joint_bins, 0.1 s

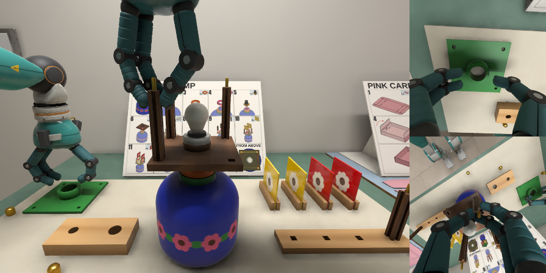R joints 112 33 -71 91 101 -90 19, 439 55 262, 0 8 -100, 45 89 7, 1, tips 0 -12 145, 12 12 147, -12 0 143. L joints 81 53 -68 61 -95 80 -65, 599 313 49, 0 0 -100, 0 -100 0, 48, tips 0 34 130, 12 -32 131, -12 -32 131. Torso joints 454. Base. Head 0 17. Camera 199 0 283, 96 0 -30, 0 -100 0

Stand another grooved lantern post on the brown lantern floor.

128 128 128 128 128 128 128 10 128 126 128 128 130 128 128 129 128 128 128 128 128 128 128 128 98 128 128 128 128 128 128 128 128 128 128 128 128 128 128 128
